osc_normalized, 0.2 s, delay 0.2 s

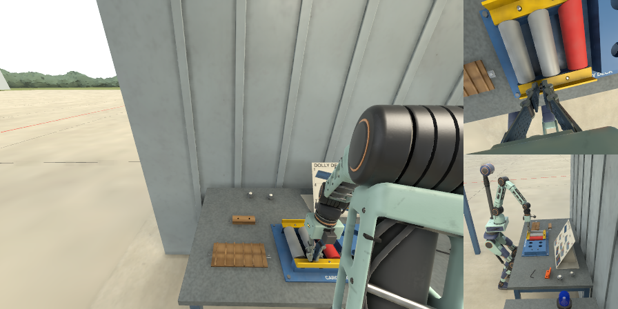R 388 -171 81, 0 0 -100, -1 -100 0, 10. Base. Camera 12 135 664, 91 0 -41, 0 -100 0

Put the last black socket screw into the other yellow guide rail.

[-0.002, 0.000, -0.027, 0.000, 0.000, 0.000, 1.00, 0.000, 0.000, 0.000]
